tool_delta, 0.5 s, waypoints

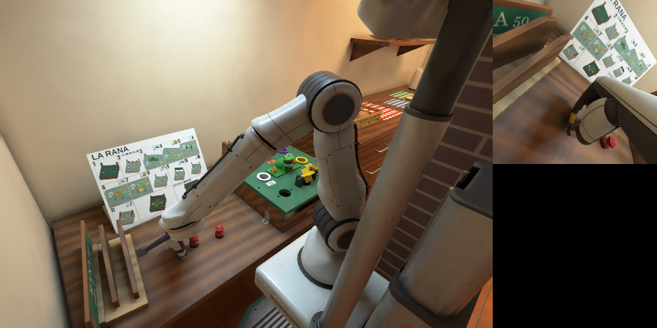R -187 681 550, 12 99 8, -54 0 84, 11, tips 21 43 176, 22 88 178, 9 62 94, -14 58 83, -30 58 75. Base. Camera 705, 3 52 85, 100 -5 0

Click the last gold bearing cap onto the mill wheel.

R471500453502500515489t502521494i503481493m500501496r500503496l500502497 B500500500
